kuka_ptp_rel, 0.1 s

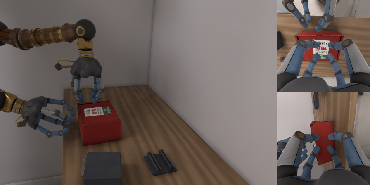R joints -16 -20 -17 88 -88 -44 -36, 533 -111 76, 91 -21 -35, -8 74 -66, 49, tips 0 -35 179, 34 0 179, 0 34 178, -34 0 179. L joints -27 22 -4 80 1 -102 -12, 619 -66 158, 1 0 -100, -73 68 0, 47, tips 0 33 179, 32 0 178, 1 -34 179, -33 0 178. Torso joints 639. Base. Camera 545 -928 532, 31 88 -37, 95 -31 6

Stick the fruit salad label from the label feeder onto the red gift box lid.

R: PTP_REL {A1 0.18, A2 -1.48, A3 1.60, A4 2.15, A5 0.56, A6 1.74, A7 -1.24}
R: GRIP(50.4)
L: PTP_REL {A1 1.15, A2 -0.21, A3 0.27, A4 2.13, A5 -0.10, A6 -1.92, A7 -1.38}
L: GRIP(49.7)
